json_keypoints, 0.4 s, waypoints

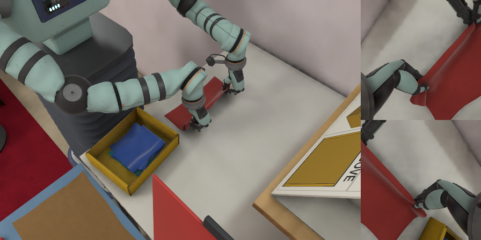R 450 94 38, -44 -1 -90, 90 1 -44, 0, tips 12 36 105, 19 43 106, 2 42 105. L 447 270 38, -44 4 -90, -89 9 44, 0, tips 13 -29 105, 18 -39 105, 3 -38 105. Base. Camera 773 -317 780, -40 43 -81, 74 67 -1
{"right": {"points": [502.9, 94.9, 145.4, 440.6, 94.0, 42.4, 458.5, 94.1, 33.5], "thumb": [12.0, 35.7, 105.4], "index": [18.6, 42.6, 105.7], "middle": [2.4, 41.6, 104.9]}, "left": {"points": [500.3, 264.4, 145.3, 438.5, 270.5, 42.1, 456.4, 268.7, 33.3], "thumb": [12.6, -29.4, 104.7], "index": [17.6, -39.4, 104.6], "middle": [3.4, -37.7, 105.0]}, "base": [0.0, 0.0, 0.000]}

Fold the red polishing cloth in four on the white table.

{"right": {"points": [508.2, 94.5, 145.5, 444.1, 93.4, 43.1, 469.3, 93.6, 31.1], "thumb": [12.7, 27.3, 104.5], "index": [17.8, 49.8, 105.7], "middle": [4.1, 50.9, 105.4]}, "left": {"points": [505.0, 264.8, 145.5, 439.8, 270.8, 43.8, 467.5, 268.2, 30.5], "thumb": [12.6, -27.0, 104.3], "index": [17.9, -52.4, 105.4], "middle": [3.6, -52.9, 104.7]}, "base": [0.2, 0.0, 0.000]}
